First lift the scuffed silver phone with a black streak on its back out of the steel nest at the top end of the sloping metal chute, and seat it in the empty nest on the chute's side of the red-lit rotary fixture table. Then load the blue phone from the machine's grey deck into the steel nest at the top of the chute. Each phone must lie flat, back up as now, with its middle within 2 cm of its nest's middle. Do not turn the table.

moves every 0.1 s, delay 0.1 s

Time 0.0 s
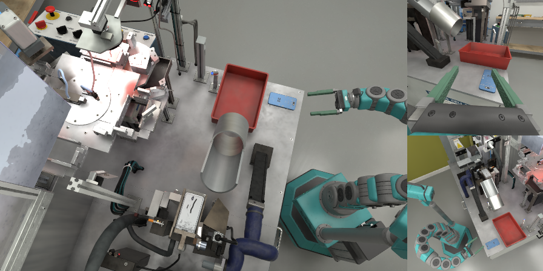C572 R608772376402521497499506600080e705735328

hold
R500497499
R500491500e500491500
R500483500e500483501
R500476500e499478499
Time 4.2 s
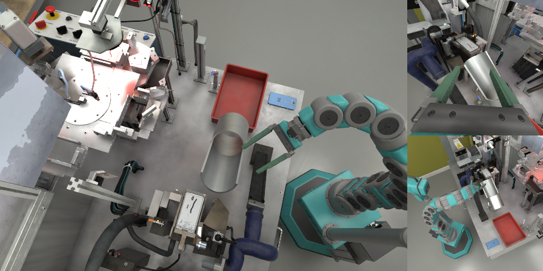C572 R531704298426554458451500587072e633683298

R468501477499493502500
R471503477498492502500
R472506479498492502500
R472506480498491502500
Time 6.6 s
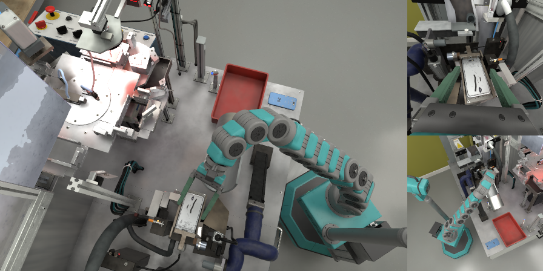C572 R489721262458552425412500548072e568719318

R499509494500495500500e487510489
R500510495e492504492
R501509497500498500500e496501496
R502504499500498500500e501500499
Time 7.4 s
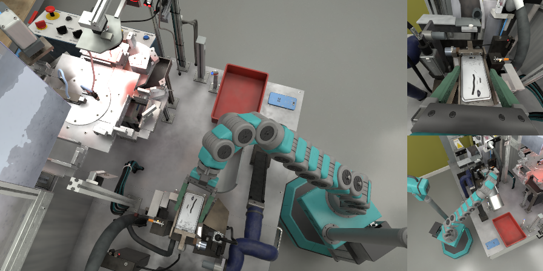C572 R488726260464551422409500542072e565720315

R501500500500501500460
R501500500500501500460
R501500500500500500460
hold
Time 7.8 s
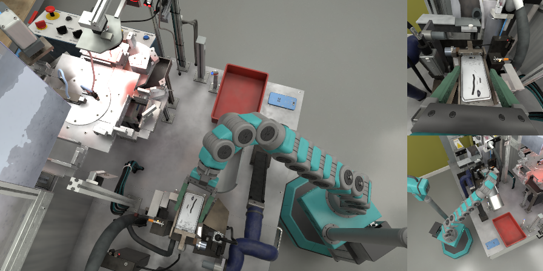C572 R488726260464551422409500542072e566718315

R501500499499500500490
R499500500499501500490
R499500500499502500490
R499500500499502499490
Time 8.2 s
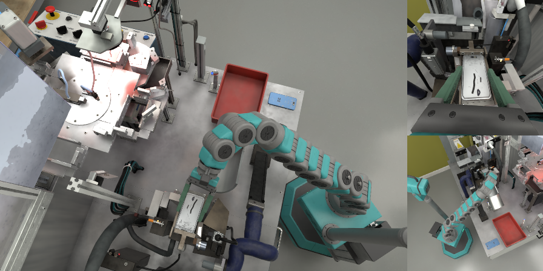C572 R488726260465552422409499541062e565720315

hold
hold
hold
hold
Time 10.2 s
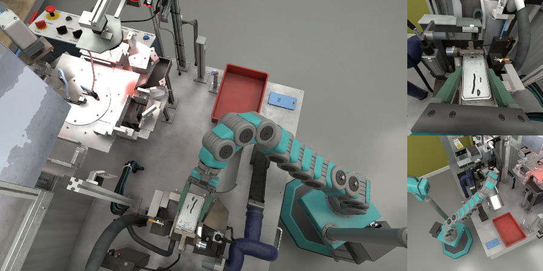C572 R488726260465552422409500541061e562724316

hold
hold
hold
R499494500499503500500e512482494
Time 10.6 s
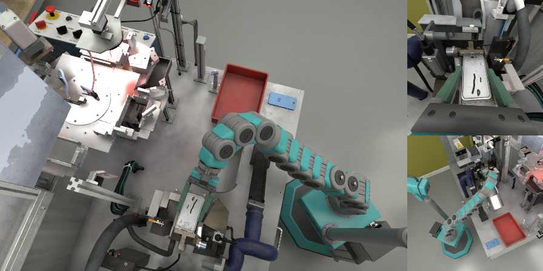C572 R488726260465552422409500541061e562725316

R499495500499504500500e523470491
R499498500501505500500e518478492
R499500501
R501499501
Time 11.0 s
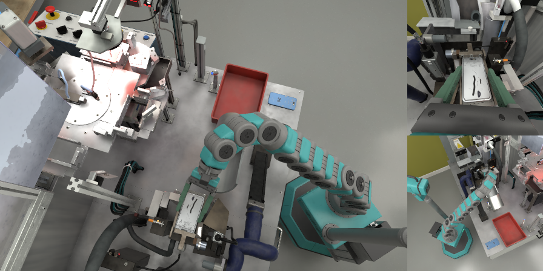C572 R488724259462551423410501544063e568716314

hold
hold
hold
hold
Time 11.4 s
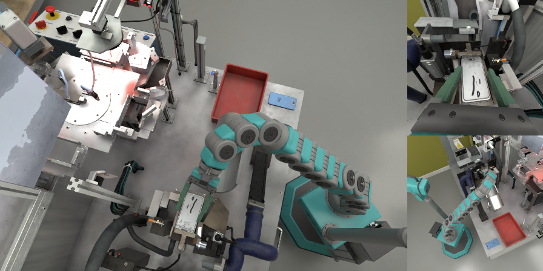C572 R487724260461551423411500545062e569716314

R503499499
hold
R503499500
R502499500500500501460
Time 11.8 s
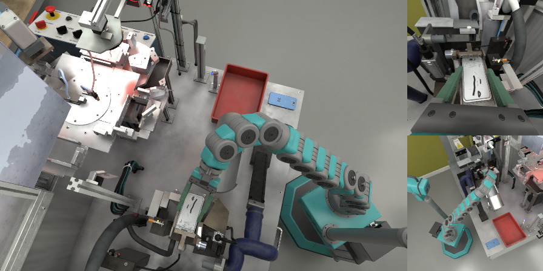C572 R488724260462551423411501545055e569715313

R502498499500500501460
R502497499500500500460
R501498500500501500460
hold
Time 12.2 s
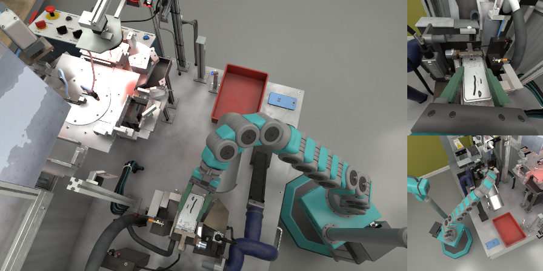C572 R488724260461551423411501545047e570714313

R502498500501500500460
R501499500501500500466
hold
hold
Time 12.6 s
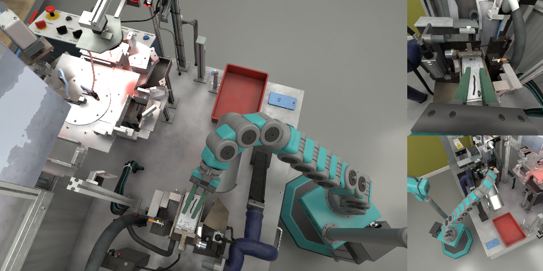C572 R488724260461552424411500546016e570715313

hold
R501499500500500500540
R501499499500500500540
R502499499500500500540
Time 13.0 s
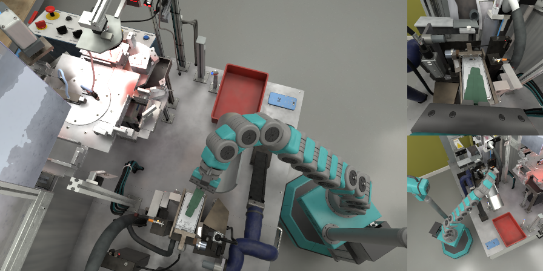C572 R488724260461552424411500546000e570715313

R502499499500500500540
R502499500500500500540
R501499500500500500540
R501499500500500500540
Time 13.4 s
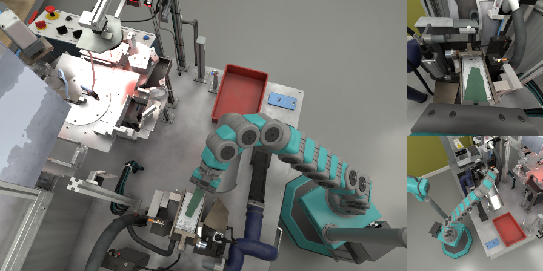C572 R488724260461552424411501546000e570714313

R501500499500500500540
R502500499500500500540
R502499500500500501540
R502498500500500501540
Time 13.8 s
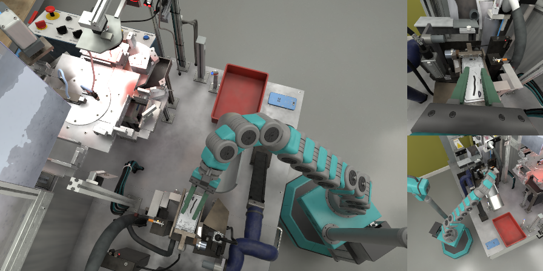C572 R488725260461552424411501546032e570715313

R501498500500500500532
hold
hold
hold
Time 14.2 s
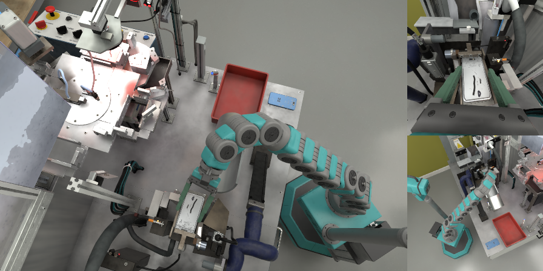C572 R488724260461551424411500546068e570715313

R502499499
hold
hold
hold
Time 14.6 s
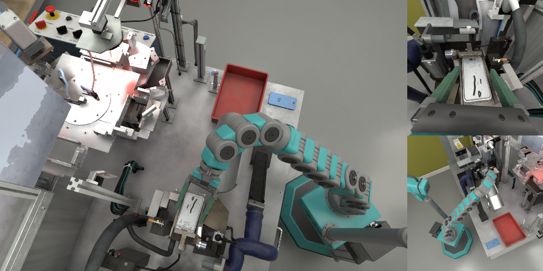C572 R488724260461551424411501546073e570715313

R502500499500499501500
R502501499499498501500
R501502499499498501500
R501503499499498501500
R502503499
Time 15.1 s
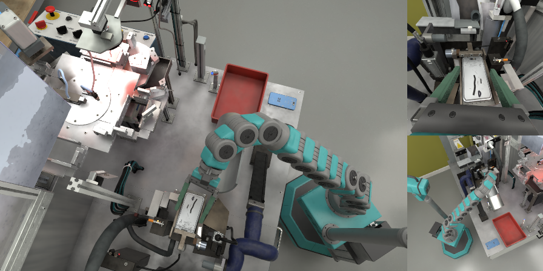C572 R488725259462550422410500544073e570715314

R502502500
hold
hold
R501500500500500500460
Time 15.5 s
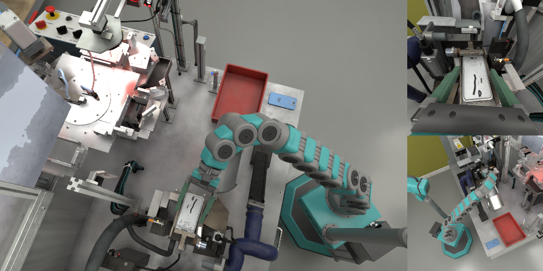C572 R488726259463549421409500542073e571714314

R501500500500500500460
R501500500501500500460
hold
R502500499500500499460
R502500499500500499490
R501500499500500500490
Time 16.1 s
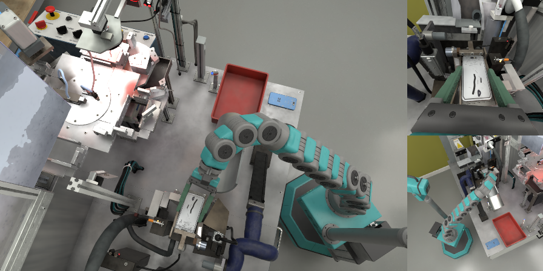C572 R488726259463550421409499542062e570715314

R501500499500500500490
R501500499500500499490
hold
R501500499499501500500
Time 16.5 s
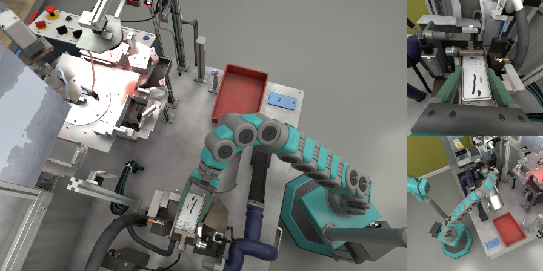C572 R488726259464550422409499542062e569716314

hold
hold
hold
R501498500
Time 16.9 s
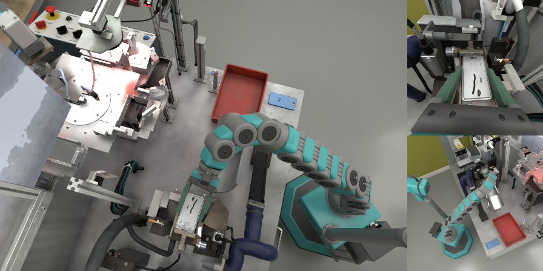C572 R488726259463550421409499542062e570715314

R501497500
R502496500
R502496500
R502495500
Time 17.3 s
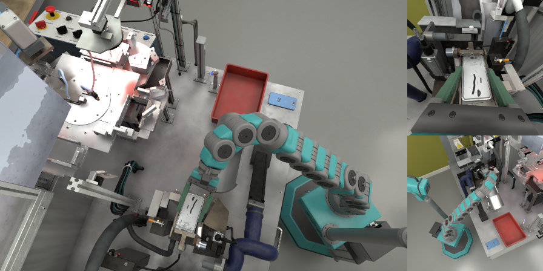C572 R488726259464550421409500542062e569716314

hold
hold
hold
hold
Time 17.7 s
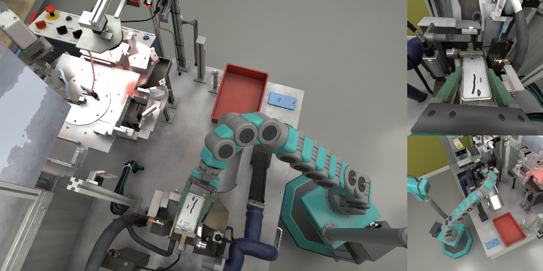C572 R488725259463550421409500542062e570715314

hold
hold
hold
R500498499
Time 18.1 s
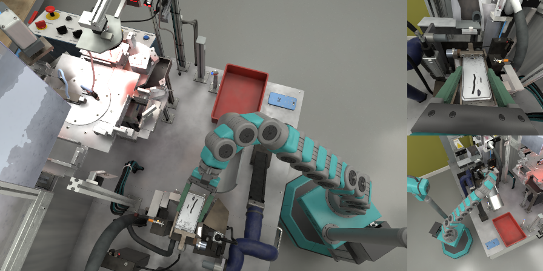C572 R488725259463550421409500542062e569715314

hold
hold
hold
R502499500500502500500
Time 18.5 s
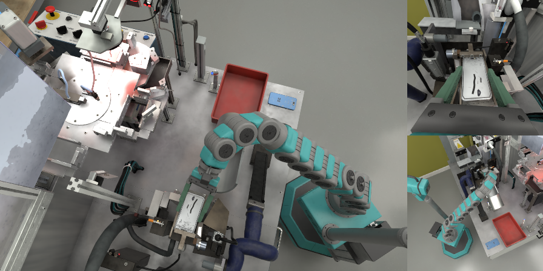C572 R488725259463550421409500542062e568717314

R503500502500505499500
R505499503500507500500
R505498505501506500500
R505498507501504500500
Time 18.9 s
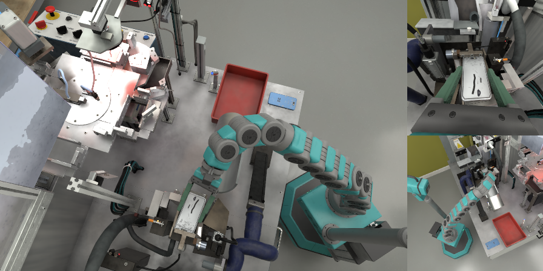C572 R489725260459549423412501547062e576710312

R503498507501503500500
R503496506500504500500
R503494505500505500500
R503489504500507500500
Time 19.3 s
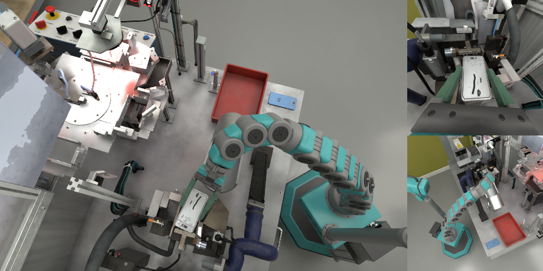C572 R490725263455550426415500553062e581706311

R502485504500509501500
R503486505500507501500
R505487506500505500500
R507482508500505500500
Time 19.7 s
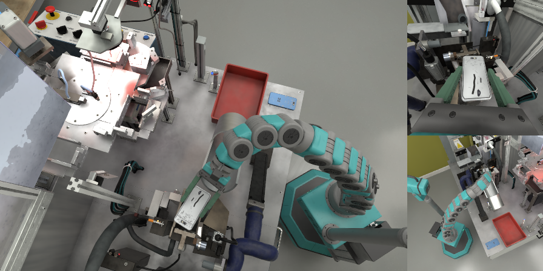C572 R491719265446549432421500562062e588700309

R509477510501505500500
R508480509501505500500
R506487506500504500500
R504492502
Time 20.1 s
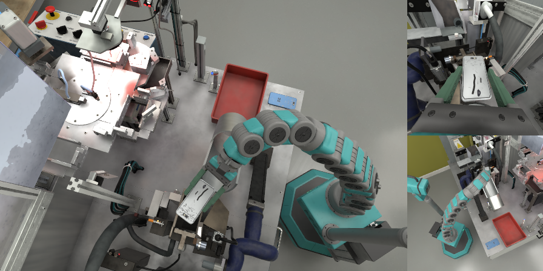C572 R493712269442550436426500567062e591698309

hold
hold
hold
R505496503
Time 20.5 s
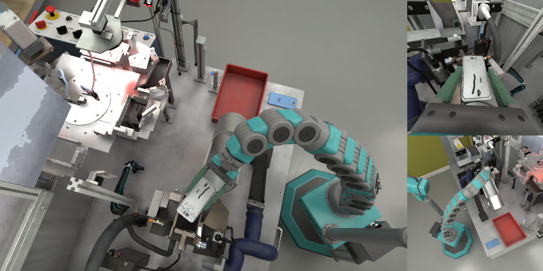C572 R494710270441550437427500568062e592697309

R508494508500501500500
R514491514500503500500
R519489520500504500500
R525487526501504499500
